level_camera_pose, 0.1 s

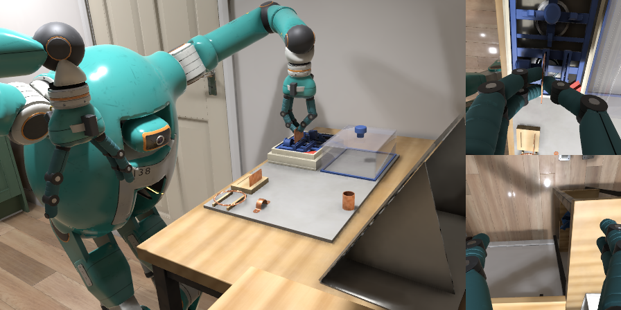R -262 276 617, 0 100 0, 57 0 82, 126, tips 0 -75 146, 12 74 147, -12 74 147. L 156 331 1064, -1 100 10, 83 6 -56, 0, tips 0 6 145, 12 -7 146, -12 -7 146. Base. Camera 437, -3 35 94, 100 8 0
R435569404500600500557500582126t500500500i500500500m500500500 L539583516499600510583506444000t500500500i500500500m500500500 B500500500

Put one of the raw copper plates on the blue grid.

L539584516499599511582507443000t500487494i500510496m500510496
